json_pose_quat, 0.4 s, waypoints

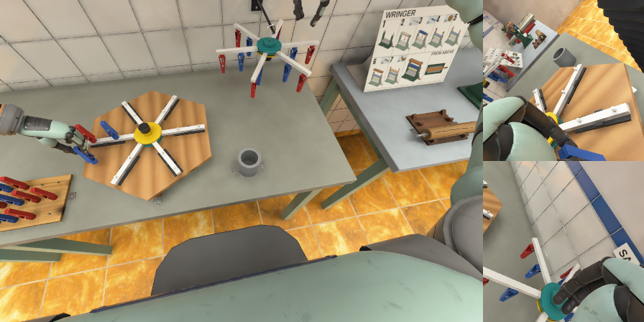R 581 -265 352, 0 0 -100, 82 57 0, 26, tips 13 20 105, 18 59 105, 3 59 105. L 438 335 162, 0 -2 -100, -8 100 -2, 2, tips 15 -28 104, 16 -47 105, 6 -38 53. Base. Camera 107 -13 587, 46 -11 -88, -19 -98 2
{"right": {"position": [0.581, -0.265, 0.352], "rotation": [0.001, 0.465, 0.885, 0.000], "gripper": 0.026, "thumb": [0.013, 0.020, 0.105], "index": [0.018, 0.059, 0.105], "middle": [0.003, 0.059, 0.105]}, "left": {"position": [0.438, 0.335, 0.162], "rotation": [0.002, -0.039, 0.999, -0.010], "gripper": 0.002, "thumb": [0.015, -0.028, 0.104], "index": [0.016, -0.047, 0.105], "middle": [0.006, -0.038, 0.053]}, "base": [0.000, 0.000, 0.000]}

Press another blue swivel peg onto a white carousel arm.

{"left": {"position": [0.438, 0.288, 0.168], "rotation": [-0.001, 0.113, 0.994, -0.013], "gripper": 0.000, "thumb": [0.016, -0.043, 0.099], "index": [0.016, -0.033, 0.100]}}
